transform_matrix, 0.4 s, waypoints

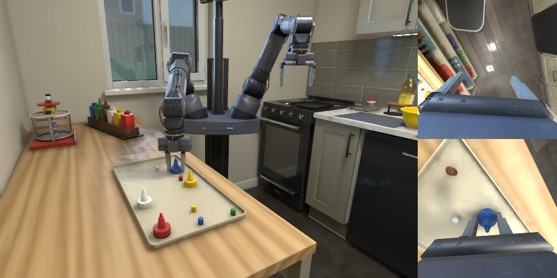R 655 -171 19, 0 0 -100, 9 100 0, 40. L 431 310 305, 0 0 -100, 0 100 0, 110. Base. Camera 1513 -47 395, -96 0 -29, 0 100 0
right matrix: -0.996 0.086 0.002 0.655 0.086 0.996 -0.002 -0.171 -0.002 -0.002 -1.000 0.019; gripper: 0.040
left matrix: -1.000 0.000 -0.002 0.431 0.000 1.000 0.000 0.310 0.002 0.000 -1.000 0.305; gripper: 0.110
base: 0.000 0.000 0.000

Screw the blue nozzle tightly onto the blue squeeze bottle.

right matrix: -1.000 0.026 0.002 0.631 0.026 1.000 -0.003 -0.219 -0.002 -0.003 -1.000 0.057; gripper: 0.031
left matrix: -1.000 0.000 -0.001 0.431 0.000 1.000 0.001 0.310 0.001 0.001 -1.000 0.305
